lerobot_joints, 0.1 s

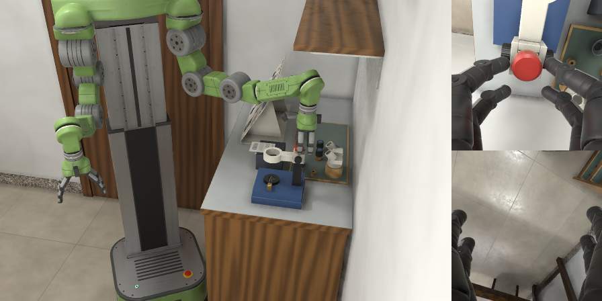R joints 14 -38 67 88 109 161 5, 372 -267 124, 0 0 -100, 0 100 0, 126, tips 18 -74 147, 18 74 147, -18 74 147, -18 -74 147. L joints 39 18 65 30 118 150 56, 485 522 223, 0 0 -100, -92 39 0, 37, tips 19 27 147, 18 -27 147, -18 -26 146, -18 26 146. Torso joints 844. Base. Camera 1801 -172 1155, -80 24 -54, 30 95 -1
{"right_j1.pos": 13.7, "right_j2.pos": -37.6, "right_j3.pos": 67.0, "right_j4.pos": 87.9, "right_j5.pos": 108.6, "right_j6.pos": 161.0, "right_j7.pos": 4.9, "right_grip.pos": 100, "right_thumb_x.pos": 18.4, "right_thumb_y.pos": -73.8, "right_thumb_z.pos": 146.7, "right_index_x.pos": 18.4, "right_index_y.pos": 73.7, "right_index_z.pos": 146.7, "right_middle_x.pos": -18.4, "right_middle_y.pos": 73.7, "right_middle_z.pos": 146.7, "right_ring_x.pos": -18.4, "right_ring_y.pos": -73.6, "right_ring_z.pos": 146.7, "left_j1.pos": 38.7, "left_j2.pos": 18.0, "left_j3.pos": 65.1, "left_j4.pos": 30.5, "left_j5.pos": 117.8, "left_j6.pos": 150.4, "left_j7.pos": 56.4, "left_grip.pos": 29, "left_thumb_x.pos": 18.8, "left_thumb_y.pos": 26.6, "left_thumb_z.pos": 146.8, "left_index_x.pos": 18.4, "left_index_y.pos": -26.6, "left_index_z.pos": 146.6, "left_middle_x.pos": -18.4, "left_middle_y.pos": -26.4, "left_middle_z.pos": 146.4, "left_ring_x.pos": -18.4, "left_ring_y.pos": 26.3, "left_ring_z.pos": 146.3, "t1.pos": 844.1, "forward.pos": 0.0, "left.pos": 0.0, "turn_left.pos": 0.0}

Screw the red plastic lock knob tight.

{"right_j1.pos": 13.6, "right_j2.pos": -37.4, "right_j3.pos": 66.7, "right_j4.pos": 88.0, "right_j5.pos": 108.7, "right_j6.pos": 160.8, "right_j7.pos": 5.0, "right_grip.pos": 100, "right_thumb_x.pos": 18.4, "right_thumb_y.pos": -73.8, "right_thumb_z.pos": 146.7, "right_index_x.pos": 18.4, "right_index_y.pos": 73.6, "right_index_z.pos": 146.7, "right_middle_x.pos": -18.4, "right_middle_y.pos": 73.6, "right_middle_z.pos": 146.7, "right_ring_x.pos": -18.4, "right_ring_y.pos": -73.6, "right_ring_z.pos": 146.7, "left_j1.pos": 39.4, "left_j2.pos": 16.8, "left_j3.pos": 66.2, "left_j4.pos": 30.8, "left_j5.pos": 117.4, "left_j6.pos": 151.0, "left_j7.pos": 80.8, "left_grip.pos": 29, "left_thumb_x.pos": 18.8, "left_thumb_y.pos": 26.4, "left_thumb_z.pos": 146.8, "left_index_x.pos": 18.4, "left_index_y.pos": -27.1, "left_index_z.pos": 146.7, "left_middle_x.pos": -18.4, "left_middle_y.pos": -25.7, "left_middle_z.pos": 146.7, "left_ring_x.pos": -18.4, "left_ring_y.pos": 25.5, "left_ring_z.pos": 146.2, "t1.pos": 844.8, "forward.pos": 0.0, "left.pos": 0.0, "turn_left.pos": 0.0}
